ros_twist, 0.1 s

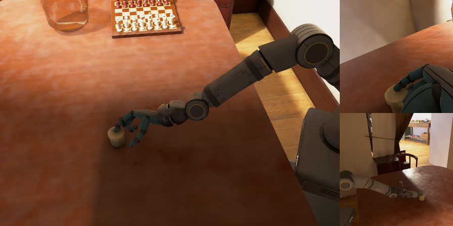R 651 310 49, 36 80 -48, 92 -40 1, 36, tips 13 6 104, 15 73 105, 5 37 62. Camera 326 787 752, 25 -63 -73, -93 -38 1

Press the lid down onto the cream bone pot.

twist: {linear: {x: -0.005, y: -0.005, z: -0.011}, angular: {x: 0.00, y: 0.00, z: 0.00}}
gripper: {position: 0.035}
thumb: {thumb_x: 0.000, thumb_y: 0.000, thumb_z: 0.000}
index: {index_x: 0.000, index_y: 0.000, index_z: 0.000}
middle: {middle_x: 0.000, middle_y: 0.000, middle_z: 0.000}
